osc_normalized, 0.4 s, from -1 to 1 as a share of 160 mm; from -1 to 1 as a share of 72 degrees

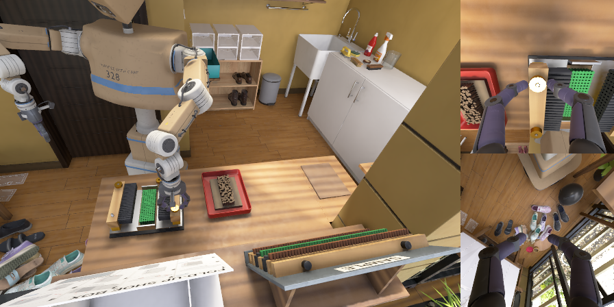R 337 -297 986, 0 0 -100, 52 86 0, 36, tips 0 -27 146, 0 26 146. L 503 343 917, 0 0 -100, 41 -91 0, 31, tips 0 25 146, 0 -23 146. Base. Camera 987 582 1689, -73 -8 -68, -18 98 8

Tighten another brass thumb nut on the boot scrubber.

[0.000, 0.002, 0.001, 0.000, 0.000, 0.000, 0.43, 0.000, 0.000, 0.000, 0.000, 0.000, 0.000, 0.003, -0.001, -0.002, -0.001, 0.000, 0.661, 0.49, 0.000, 0.000, 0.000, 0.000, -0.006, 0.000, 0.000, 0.000, 0.000]
